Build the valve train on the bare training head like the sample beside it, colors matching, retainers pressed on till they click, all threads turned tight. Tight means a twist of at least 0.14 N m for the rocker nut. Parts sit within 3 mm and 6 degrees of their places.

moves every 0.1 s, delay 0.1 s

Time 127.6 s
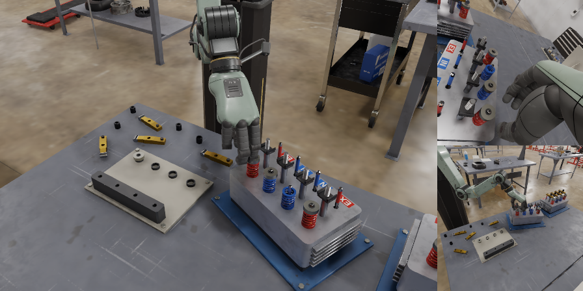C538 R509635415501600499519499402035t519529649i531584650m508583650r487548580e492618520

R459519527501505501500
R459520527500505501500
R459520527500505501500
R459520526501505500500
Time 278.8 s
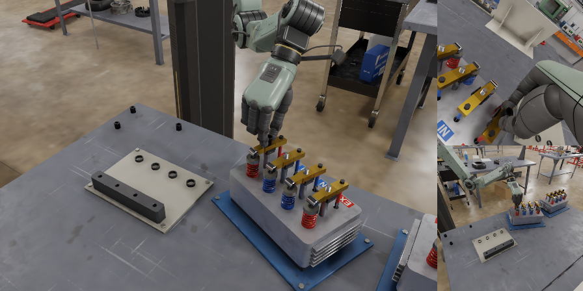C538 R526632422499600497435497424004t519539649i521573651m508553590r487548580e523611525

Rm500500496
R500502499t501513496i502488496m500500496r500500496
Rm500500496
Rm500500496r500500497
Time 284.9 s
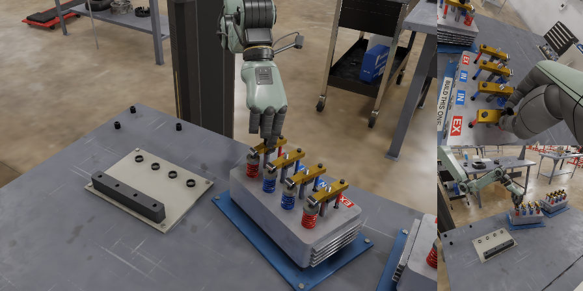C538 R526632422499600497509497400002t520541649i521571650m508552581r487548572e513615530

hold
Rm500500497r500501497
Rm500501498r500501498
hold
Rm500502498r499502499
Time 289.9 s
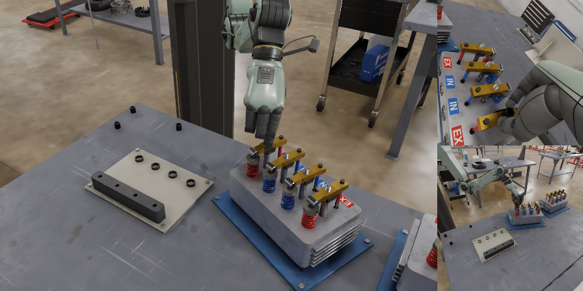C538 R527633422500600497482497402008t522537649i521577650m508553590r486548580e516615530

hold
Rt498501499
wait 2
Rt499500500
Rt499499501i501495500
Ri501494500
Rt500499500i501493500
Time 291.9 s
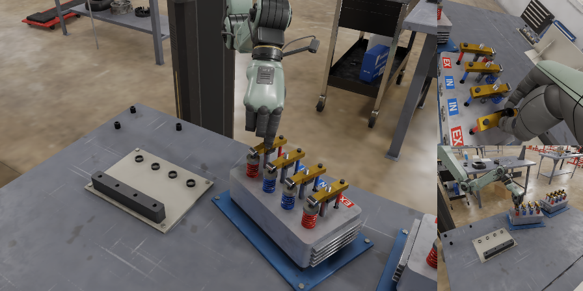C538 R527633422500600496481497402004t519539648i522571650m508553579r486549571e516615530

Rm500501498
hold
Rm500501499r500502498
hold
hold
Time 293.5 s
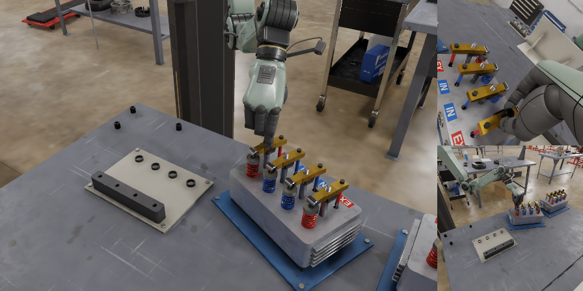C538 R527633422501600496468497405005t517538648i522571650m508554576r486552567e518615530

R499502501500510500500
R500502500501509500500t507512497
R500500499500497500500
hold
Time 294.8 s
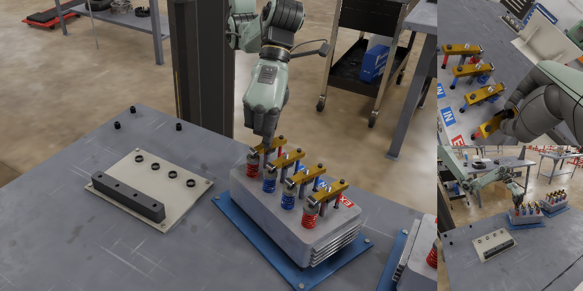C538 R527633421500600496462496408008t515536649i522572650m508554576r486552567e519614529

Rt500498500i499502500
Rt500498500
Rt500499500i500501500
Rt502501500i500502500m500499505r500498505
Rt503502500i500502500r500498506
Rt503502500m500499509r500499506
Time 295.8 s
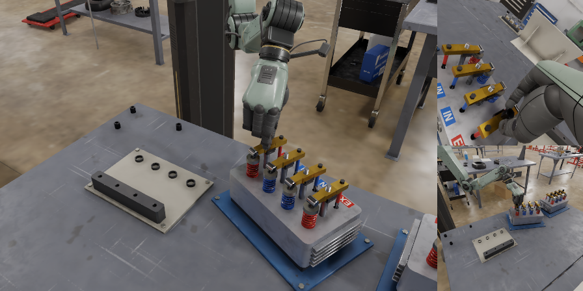C538 R527633421500600496462496408010t517535649i521576650m508552586r487549577e519614529

R500500501500498500500
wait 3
Rt503502500
R500500501
hold
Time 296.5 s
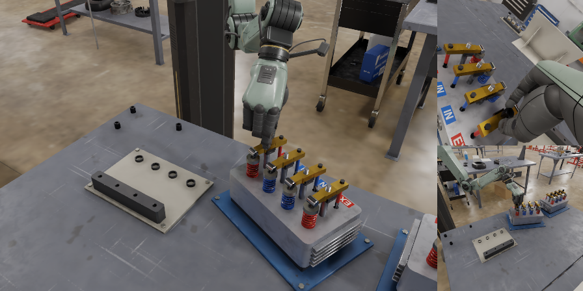C538 R526633422500600496463496407009t518536649i521576650m508552587r486548577e518614529

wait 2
Rt501501500i500497500m500500502r500500502
Rt500501500i500495500
Rm500500502r500500502
Rt501504499i500497499
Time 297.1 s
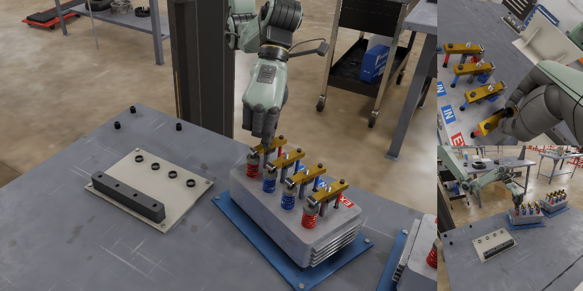C538 R526633422500600496463496407008t519536649i521574651m508552589r486548579e518615530

Rt502512497i502490497m500500498r500500498
Rt503521493i503482493m500500496r500500496
Rt504526491i504477491
R501501500m500500496r500500496
Rt505525492i504477491m500500496r500500497
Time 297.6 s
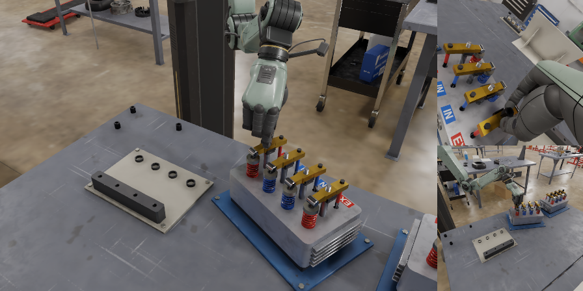C538 R526633422500600496463496407004t517539648i521572650m508552586r487548576e518615530

R500502500r500500497
Rm500500496r500501497
hold
Rm500500496r500501497
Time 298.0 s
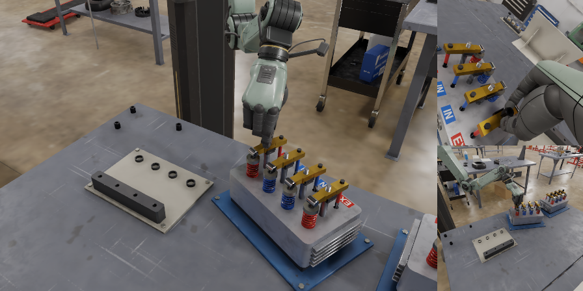C538 R526633422500600496463496407003t517540648i521572650m508553581r486549572e518615530

hold
Rm500500497r500501497
hold
Rm500501498r500502498
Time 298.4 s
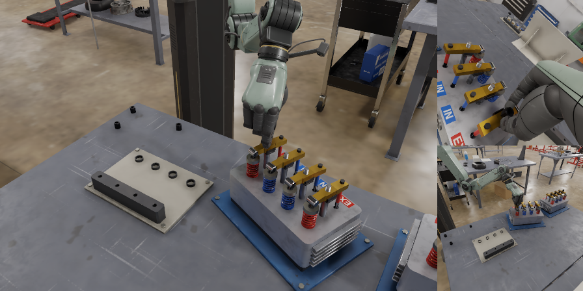C538 R526633422500600496463496407003t517540648i521572650m508553578r486550569e518615530

hold
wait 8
R500502500500502500500
R500502500500506500500
R500502500500509500500
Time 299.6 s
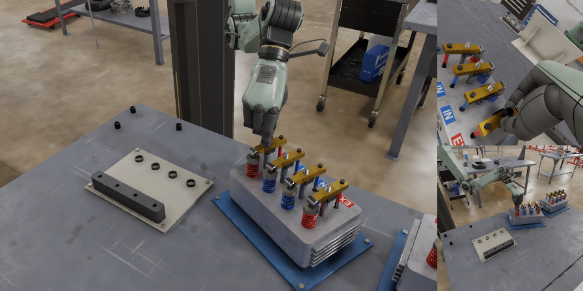C538 R526633422500600496461496408004t516540648i521572650m508554576r486552567e518615530

R500502500500509500500
R500503500501509499500
R500502500501510499500
R500502501500510500500
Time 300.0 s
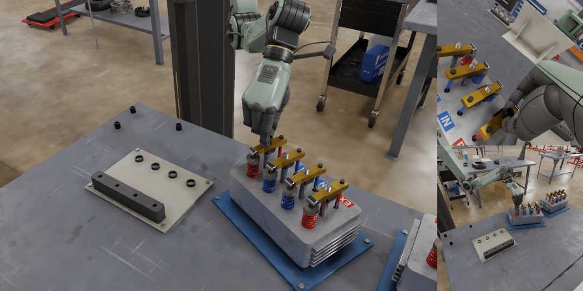C538 R526633422500600496449496414004t514540648i521572650m508554576r486552567e520614528

R500502501500509500500t510525491
R501502500501509500500
R501502500501510500500
R500502500500510499500
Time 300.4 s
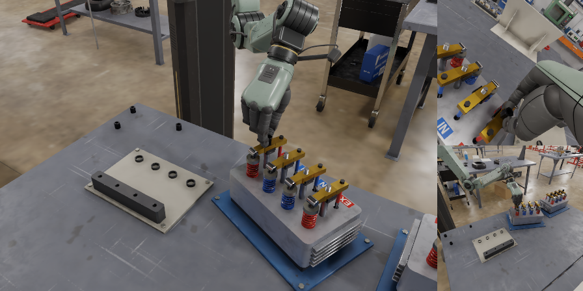C538 R526633422499600496438496422002t512541648i522570649m508554576r486552567e522613527

R500503500500509499500t513523492i504480492
R501502499501507500500
R502502499501504500500
hold
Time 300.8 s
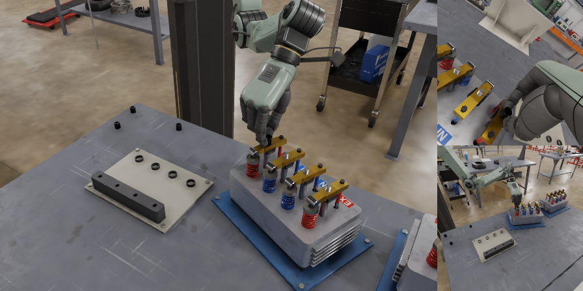C538 R525633422499600496430496429000t513542647i524569649m508554576r486552567e523611525

hold
Rt507512497i500490497
Rt500499500i500499500
Ri500501500
Rt501499500
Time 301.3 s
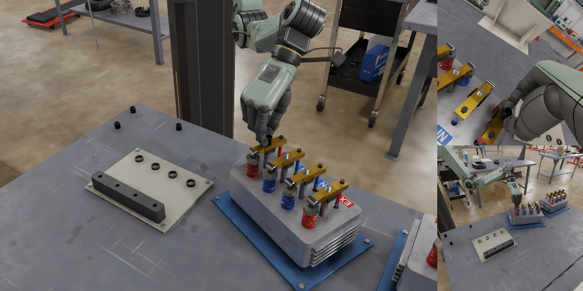C538 R526633422500600495429496429002t511541647i523570649m508554576r486552567e523611525

Ri500501500
Rt502499500i500501500
Ri500502500
Rt502499500
Rt503499500
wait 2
R500500500500493500500t503497500i500503500
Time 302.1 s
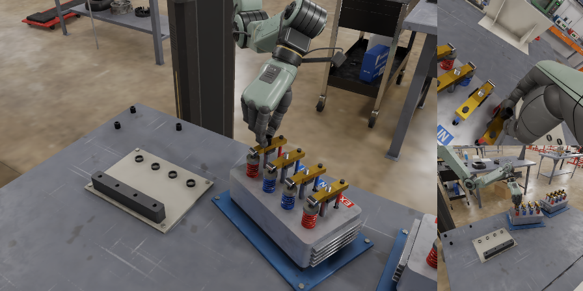C538 R526633422500600496429497429006t511538647i523572649m508554576r486552567e523611525

R500500500500486500500t508493501i499508500m500499506r500498505
R500499499500478500500t510492502i498510501m500498509r500499506
R500498499500472500500t510494502m500498509r500499506
R500498500500469499500t509497501i498501501m500500507r500499507
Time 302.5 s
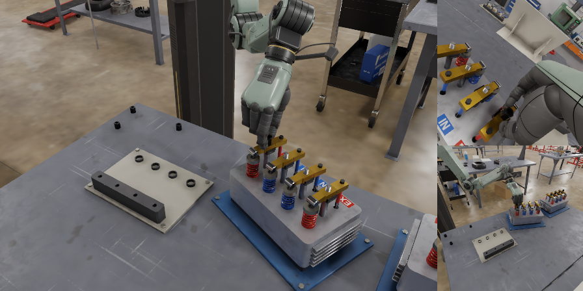C538 R526633422500600496450497413016t518531648i522581650m508552583r486550572e521613528

R499498500500469499500t504500500m500501505
R499499500499469499500t498502500i499497500m500500503r500499505
R500499499499469499500t496503500m500501502
R499499499500469500500t496502500
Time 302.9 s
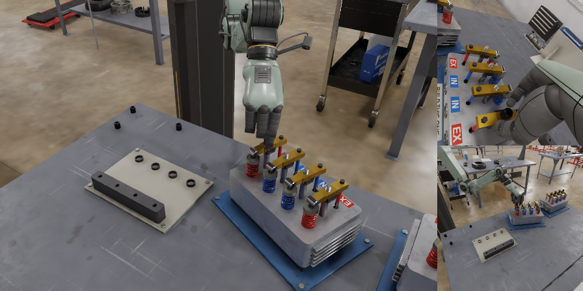C538 R526632422502600496496496400016t523531649i520580650m508552589r487549579e514615530

R499499499500470500500
R499500499500475499500
R499500500500483499500
R500500500500491499500
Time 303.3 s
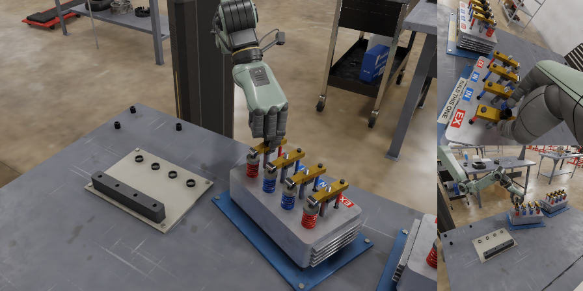C538 R526632421504600497536496407015t520532649i520580650m508553589r487549579e509614527

hold
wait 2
Rt500501500i500498500
Rt500505500i501495500
hold
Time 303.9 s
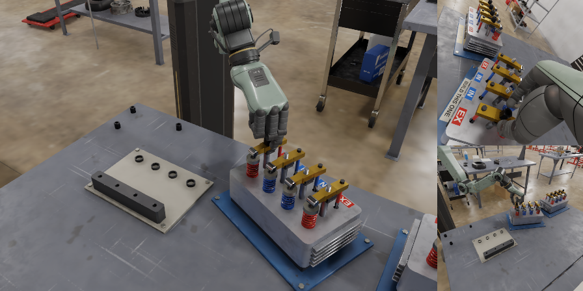C538 R526632421504600498541496409015t520532649i520580650m508553589r487549579e508613526

Rt499505500i500495500
Rt499504500i500495500
Rt499504500i500495500
Rt500499500i501495500
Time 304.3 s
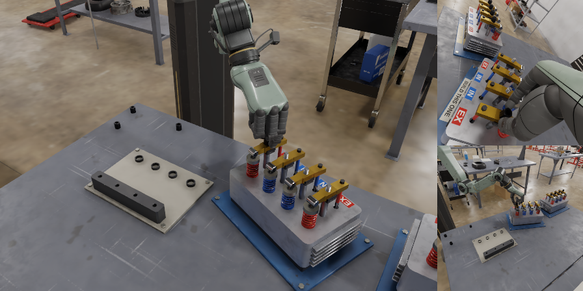C538 R526632422504600498541496409007t519537649i521574650m508553590r487549579e508613526

Rt500504499i500496499
R500500500t501511497i502490497m500500497r500500498
Rt502519494i503484494m500499496r500500496
R500500501500501500500t502520493i503482493
R500499501500507500500t502520493i503481493m500500496r500500497
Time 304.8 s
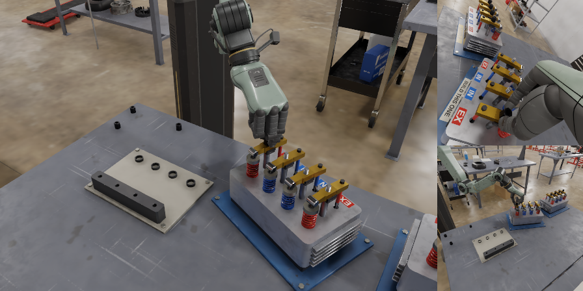C538 R526632421504600498540496409003t520539649i522571650m508552587r487549577e508613526

R501499501500513500500t501519494m500500496r500500497
R501499501500515500500m500500496r500500497
R500499501500516501500t503519494m500500496r500500497
R500499501500516501500m500500496r500501497
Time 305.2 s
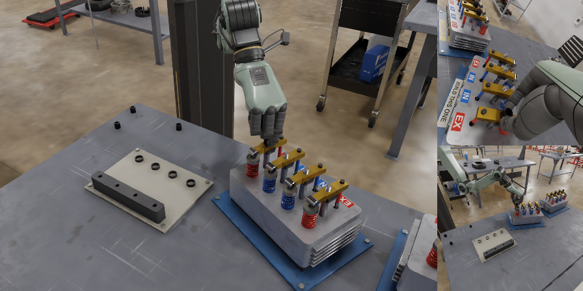C538 R526632422504600497522496403002t517540648i521571650m508552582r487549573e510614528

R500499501500516500500
R500499501500516500500t507518494m500500497r500501497
R500499501500516500500
R500499501500516501500m500501498r500501497
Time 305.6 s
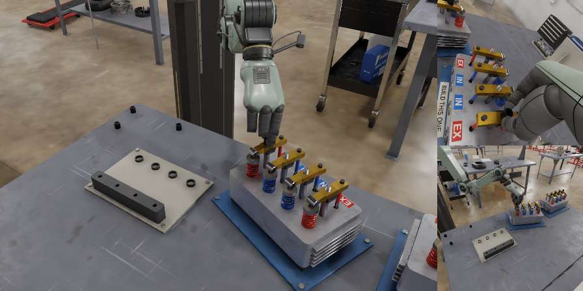C538 R526632422503600496497496400001t515541648i522570650m508553578r487550570e513615530

R500499501500516501500
R499499501500517500500t510518495m500501498r500501499
R499498501501516500500
R499498501501510501500t513518495
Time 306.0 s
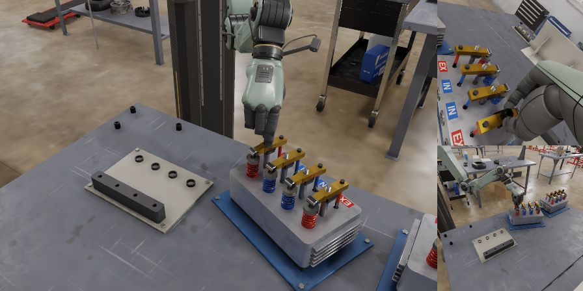C538 R527632422502600495473496404001t513541648i522570650m508554576r486551567e516615531

hold
R499499502t515519494i502484493
R499499502500500500500
R500499501
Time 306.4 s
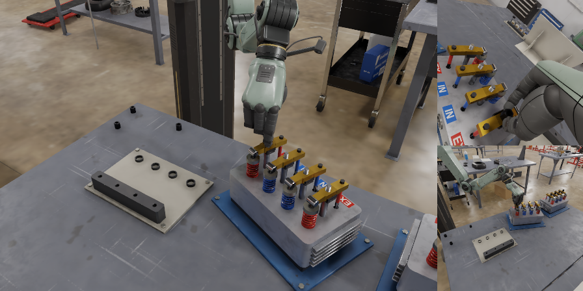C538 R526632422501600496468496405002t513541648i523569650m508554575r487551568e517615530

hold
Rt516519494i501483494
hold
R500500501500500500500
hold
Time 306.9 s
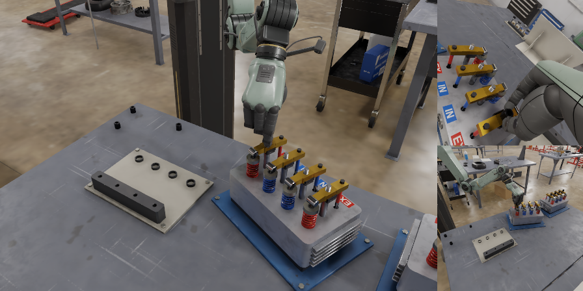C538 R526632422501600496468496405002t513541648i521570650m508554575r487551568e517615530

Ri503484494
hold
Ri502484495
Rt507509498i500492498
Rt499500500i499500500
R500500500t500499500
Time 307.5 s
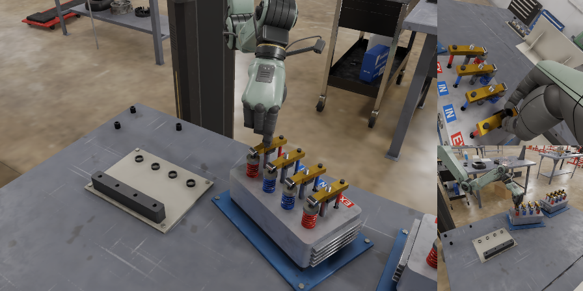C538 R526632422502600496469496405003t514541648i522571650m508554575r487551568e517615530

Rt500499500i500500499
Rt501499500i500500499
Rt501499500i500501500
Rt502495500i499505500m500500501r500499501
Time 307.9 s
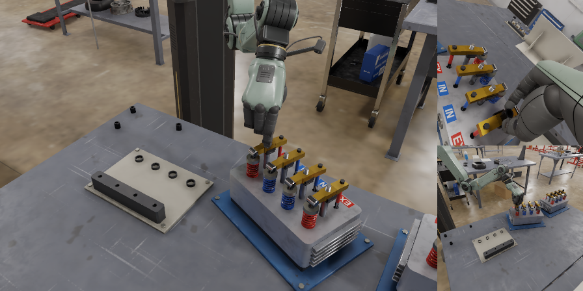C538 R526632422501600496468496405006t513538648i522572650m508554575r487551568e517615530

Rt504493500i498508500m500499506r500498506
Rt505495501m500497507r500497508
Rm500500507r500498508
Ri500501500m500500504r500499506
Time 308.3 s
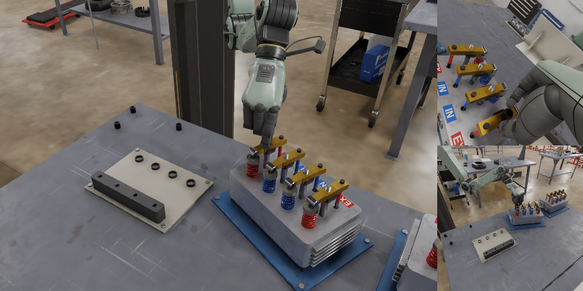C538 R526632422501600496468496405015t517532649i520580650m508552581r487549574e517615530

Rt501500500i500499500m500500503r500500504
Rm500500503
hold
Rt501500500m500500503r500500501
Rm499500503
hold
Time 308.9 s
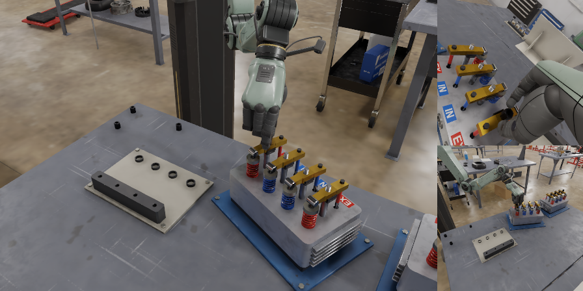C538 R526632422501600496468496405015t519532649i520580650m508552587r487548579e517615530

R499495502m500501502
R497487505500499500500
R491485513500496500500
R482490523500492500500
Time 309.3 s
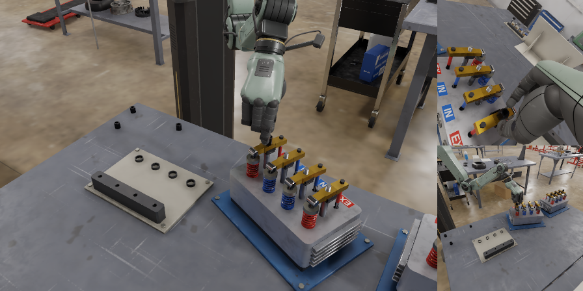C538 R525628423501600496470496405015t519532649i520580650m508553589r487548580e517615530

R474498531500488500500
R470507537501486500500
R469514539501485501500
R470518539501485501500
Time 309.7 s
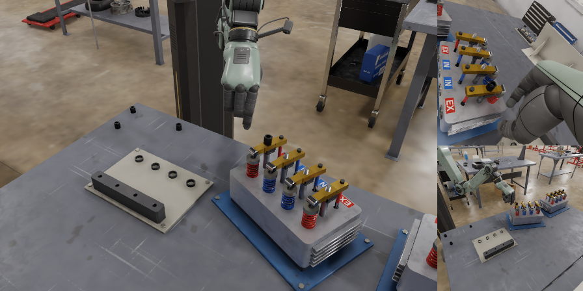C538 R514629438502600496488496401015t519532649i520580650m508553589r487548580e511620540

R471520538501485500500
R470522538500486500500
R470522537500486500500
R471523537501486500500
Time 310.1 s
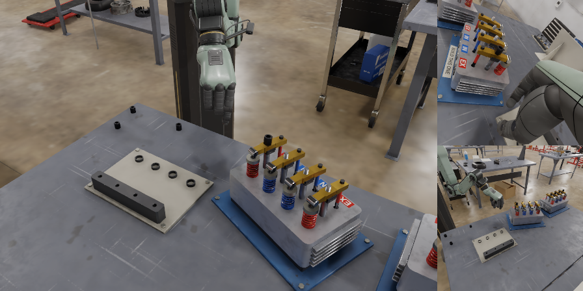C538 R501638455502600496511496401015t519532649i520580650m508553589r487548580e505625558

R472524536501486501500
R472524536501486501500
R471524537501487501500
R471524537500487501500
